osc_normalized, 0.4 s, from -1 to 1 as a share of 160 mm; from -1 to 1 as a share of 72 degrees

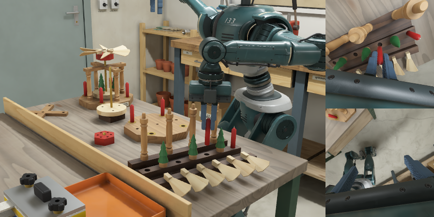R 304 -325 360, 0 0 -100, 0 -100 0, 110. L 380 493 114, 1 0 -100, -93 37 -1, 13. Base. Camera 787 1428 500, -27 -91 -32, -96 28 1

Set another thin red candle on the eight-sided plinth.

[0.000, 0.000, 0.000, 0.000, 0.000, 0.000, -1.00, -0.008, -0.105, 0.596, 0.000, 0.000, 0.000, 1.00, 0.000, 0.000, 0.000]
